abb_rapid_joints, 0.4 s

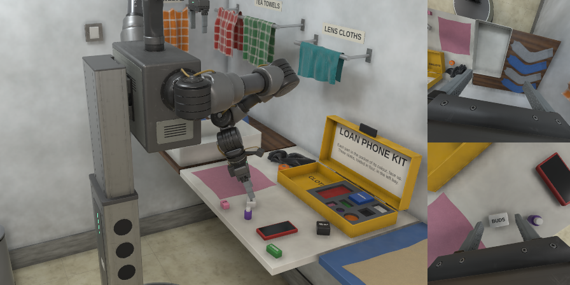R joints 92 -15 -137 133 -75 -34 84, 340 -131 845, 34 -15 -93, -41 -91 0, 69. L joints -7 147 17 100 -79 55 119, 398 455 1318, 0 0 -100, 0 100 0, 110. Torso joints 771. Base. Camera -403 -1389 1648, 39 83 -39, 90 -43 1
T_ROB_R: MoveAbsJ [91.9,-15.4,-137.5,133.2,-75.0,-33.6,84.1], vmax, fine, tool0;
T_ROB_R: g_MoveTo 68.5;
T_ROB_L: MoveAbsJ [-7.5,146.5,17.0,100.0,-79.0,55.2,118.8], vmax, fine, tool0;
T_ROB_L: g_MoveTo 110.0;
Set_torso [771.2];
Set_base [0.0,0.0,0.0];

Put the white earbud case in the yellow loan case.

T_ROB_R: MoveAbsJ [86.8,-14.6,-140.0,127.4,-74.2,-36.3,80.4], vmax, fine, tool0;
T_ROB_L: MoveAbsJ [-7.4,146.5,16.9,100.0,-79.0,55.1,118.8], vmax, fine, tool0;
